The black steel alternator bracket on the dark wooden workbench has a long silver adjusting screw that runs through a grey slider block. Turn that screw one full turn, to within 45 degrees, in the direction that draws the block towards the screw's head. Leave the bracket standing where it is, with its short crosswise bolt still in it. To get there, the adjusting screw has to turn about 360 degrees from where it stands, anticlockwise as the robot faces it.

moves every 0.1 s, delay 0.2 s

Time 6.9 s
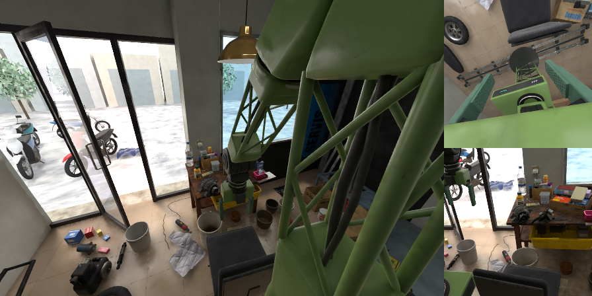C526 R519625353500600499596500527104e538472282

hold
B500496500
B500485500
B500470500
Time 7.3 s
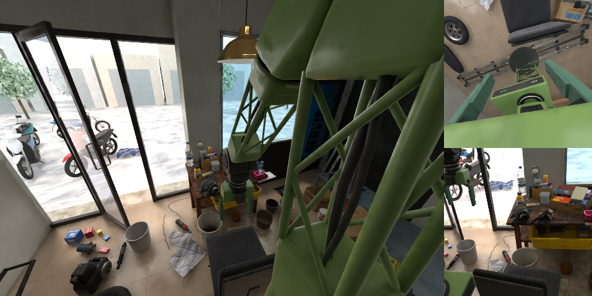C526 R519625353500600499596500527104e538472282

B500457500
B500449500
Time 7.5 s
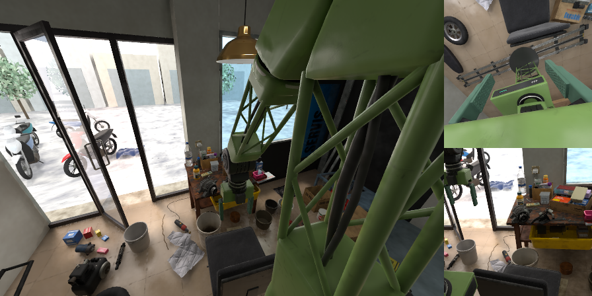C526 R519624353501600500596500527104e537472282

B500447500
B500450499
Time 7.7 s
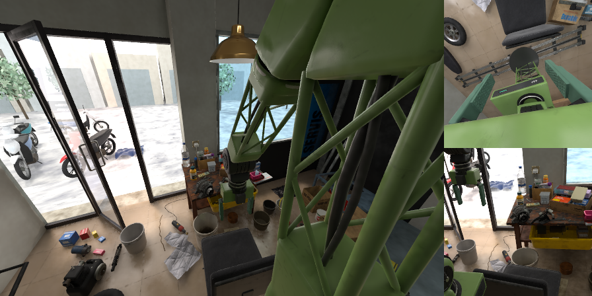C526 R519625353500600499596500527104e536472281

B501457499
B501468500
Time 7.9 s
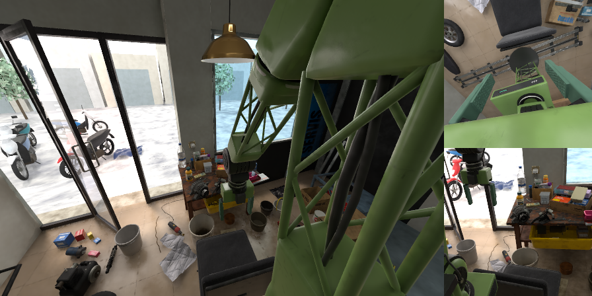C526 R519625353500600499596500527104e535472281

B499483500
hold
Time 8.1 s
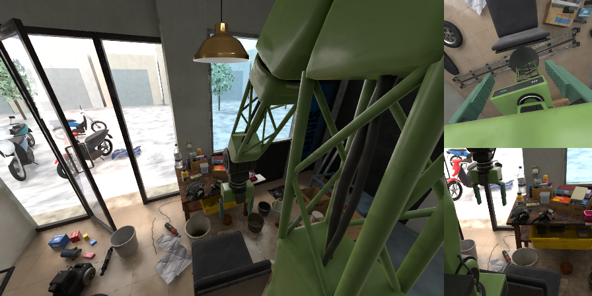C526 R519625353500600499596500527104e536472281

hold
hold
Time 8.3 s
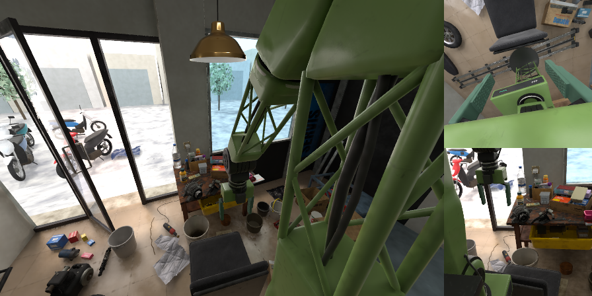C526 R519625353500600499596500527104e537472283

hold
hold
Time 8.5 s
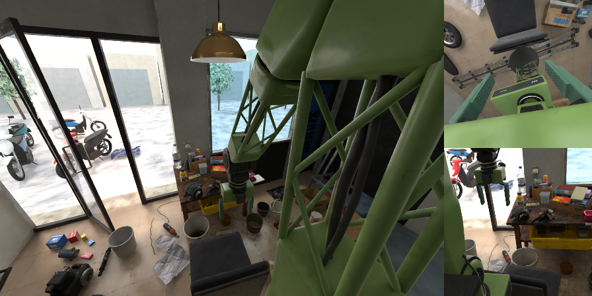C526 R519625353500600499596500527104e539472282

hold
hold
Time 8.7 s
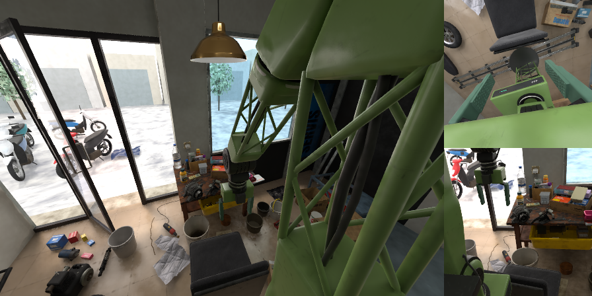C526 R519625353500600499596500527104e538472283

hold
hold
R498505509501502500488
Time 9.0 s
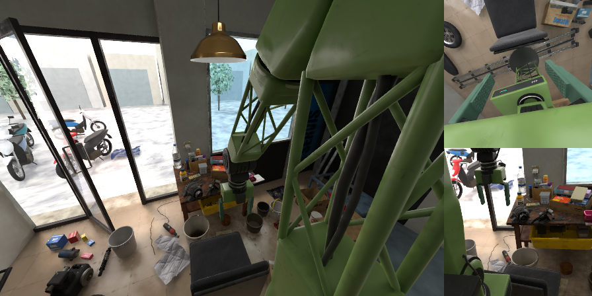C526 R519625353500600499596500527104e538472282

R497511519501503500500
R495517530501504500500
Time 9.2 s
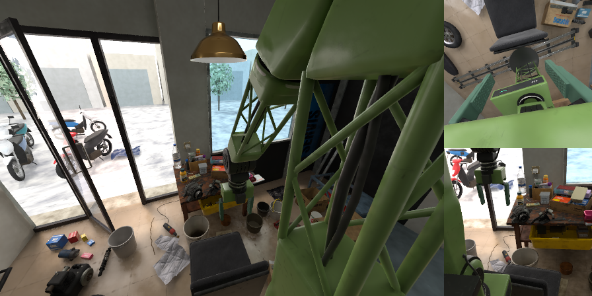C526 R519625353500600499596500527104e538472282

R494520536502505500500
R493522542503505500500
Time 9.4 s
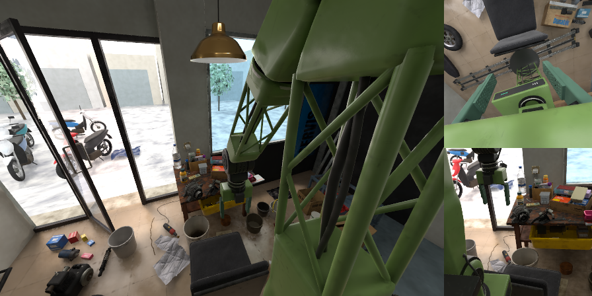C526 R518627357500600500597500525092e537472288

R492524546503505499500
R492525547503505499500
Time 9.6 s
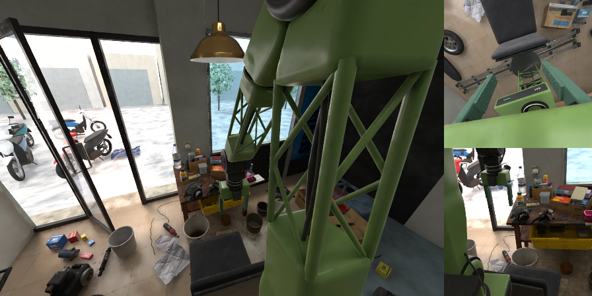C526 R517630363500600501598500522092e534474299

R491525547503506500500
R492524546503506500500
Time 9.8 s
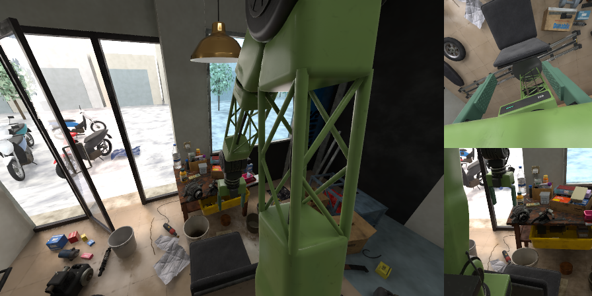C526 R515636375501600503598498517092e531476311

R492524547503505500500
R491524547503505500500
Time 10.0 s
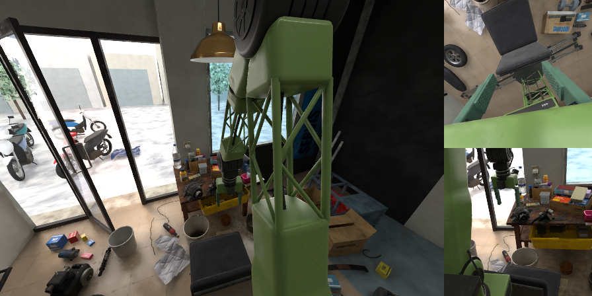C526 R513642385501600505599498513092e527480324

R492524548503506500500
R492524548503506500500
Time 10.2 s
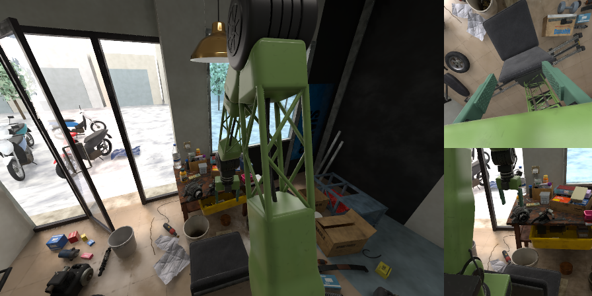C526 R511647395502600506600498509092e525484335

R492524547503505500500
R492524547503505500500
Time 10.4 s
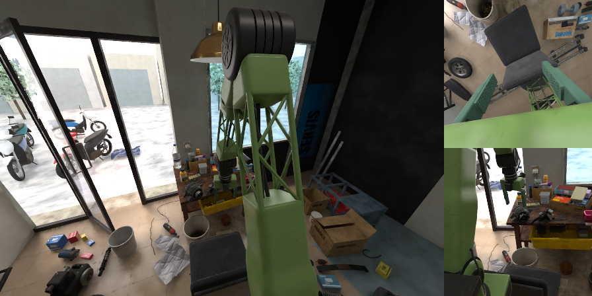C526 R509653405502600508600497505092e522489345

R492523548503505500500
R492523548503506500500
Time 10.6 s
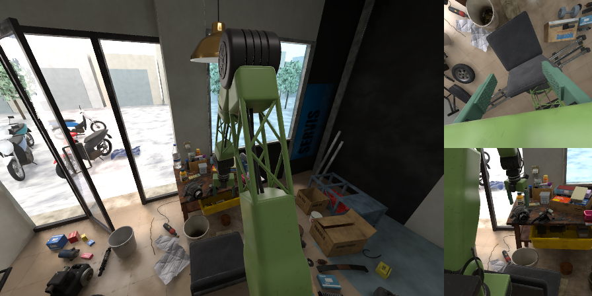C526 R507658415503600509600497500092e520494355

R492524547503506499500
R492524547504505499500
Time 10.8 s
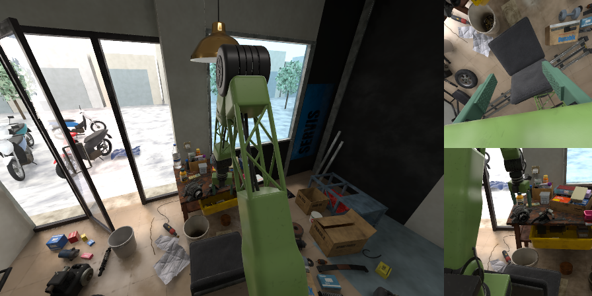C526 R505663426503599511600497496092e517500364

R491523548504505500500
R492523548503506500500
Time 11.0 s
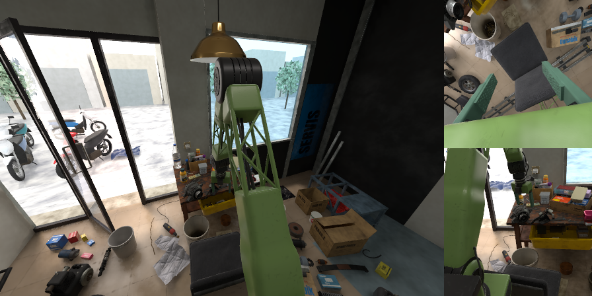C526 R503669436504599512600497492092e515506372

R492524548503506500500
R492524547503505500500
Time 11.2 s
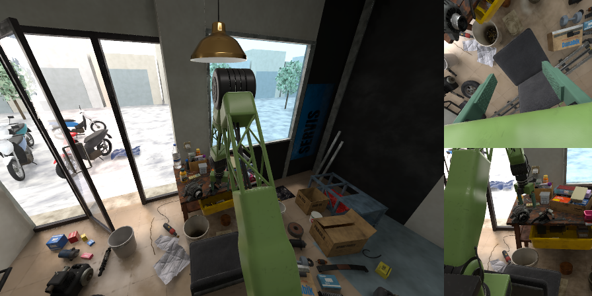C526 R501674446505599515599497488092e513512380

R492523547503505500500
R492524547503505500500
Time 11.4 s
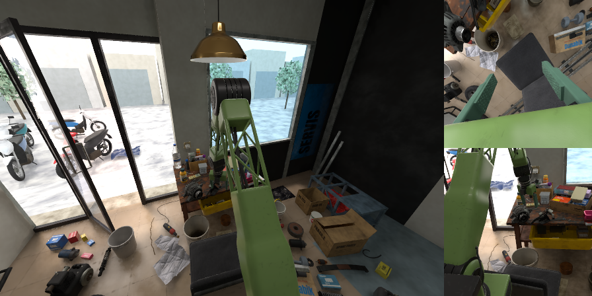C526 R499679457506599516599497483092e511519387

R492525547503505500500
R493524547503506500500
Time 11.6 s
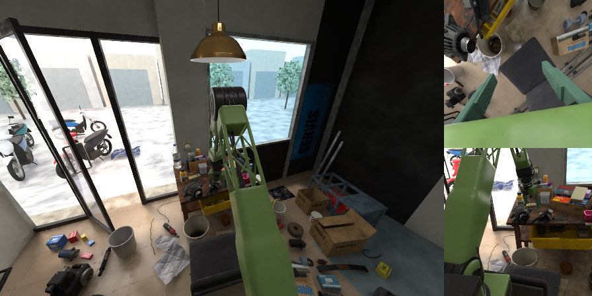C526 R497684467506598517598497479092e509526394

R493524547503506499500
R492525547504505499500
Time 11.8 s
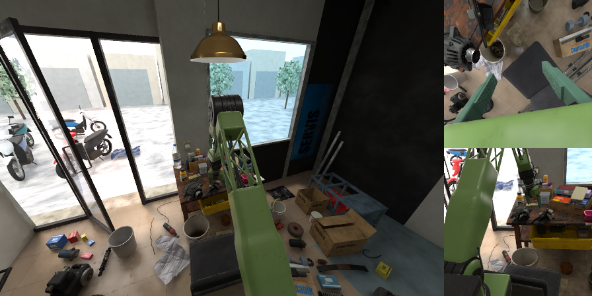C526 R495690477507598519597498476092e508533401

R492525547504505500500
R492525546503505500500
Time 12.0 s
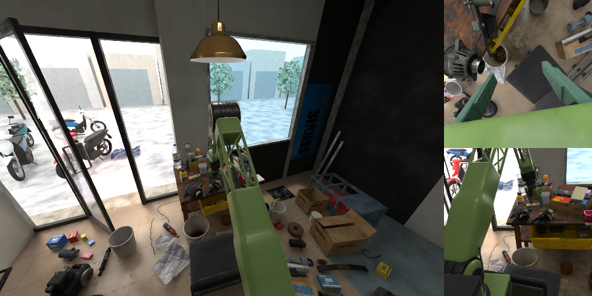C526 R494695487508598520596498471092e506541407

R492526546503505500500
R492527546503505500500
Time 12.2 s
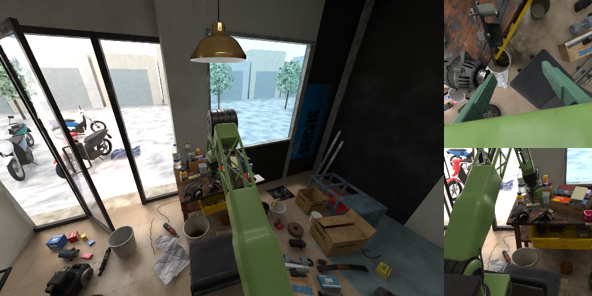C526 R492701497509597522594498467092e504550413

R493527546503506500500
R493528545503506500500
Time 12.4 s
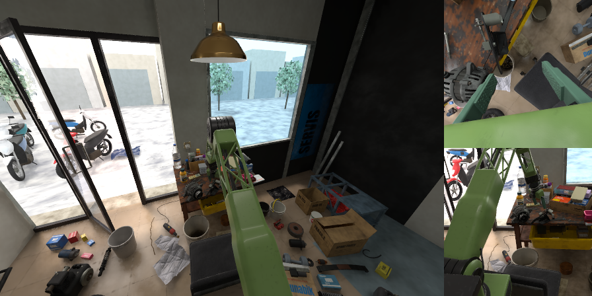C526 R490707507510597523593499464092e503559418

R493529543503505499500
R494528537
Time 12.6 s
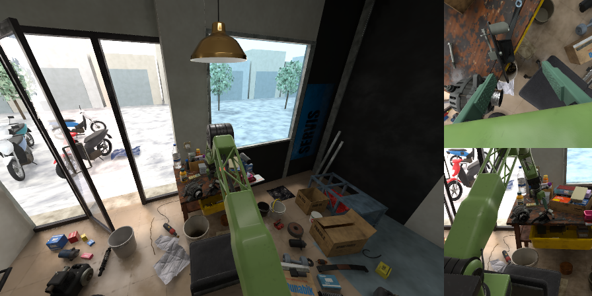C526 R488713517511596524591499459092e501570423

R495525530502501500500
R496519522
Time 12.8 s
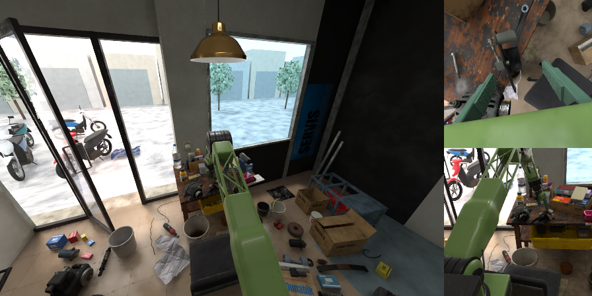C526 R486720526513596525590499456092e500581428

R497515515
R498508508
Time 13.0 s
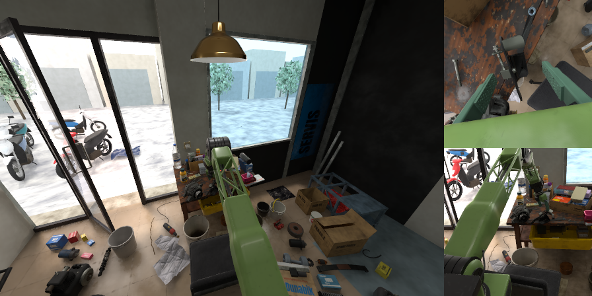C526 R485725533513596525589500455092e499590431

R500504503
hold
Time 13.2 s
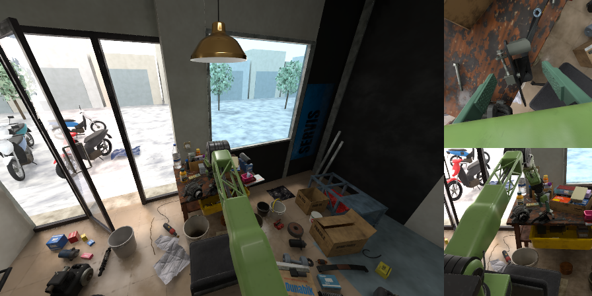C526 R484729536513596526589500455092e499596433

R500500501
hold
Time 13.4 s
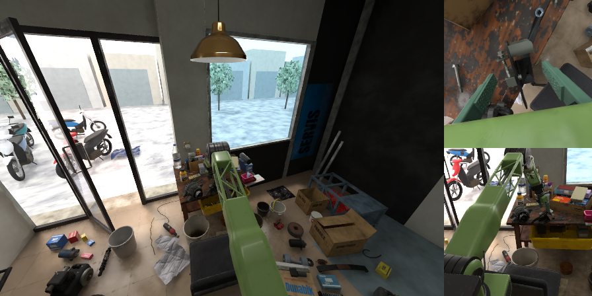C526 R484730537513596526589500455092e499597433

hold
R504497507
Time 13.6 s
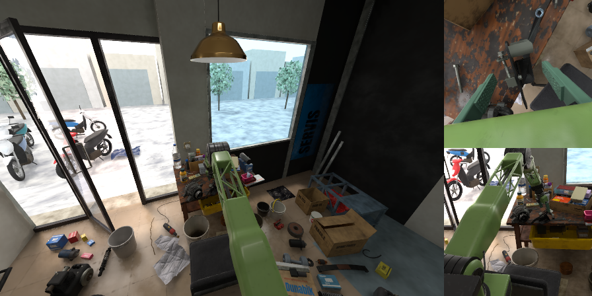C526 R484730537513596526589500455092e499597433

R509497516
R513501521
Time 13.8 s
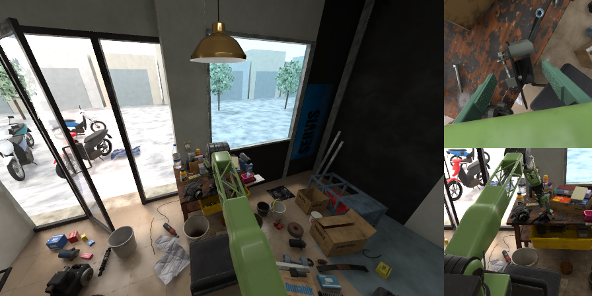C526 R484730537513596526589500455092e499597433

R513507521
R509513517500499500500
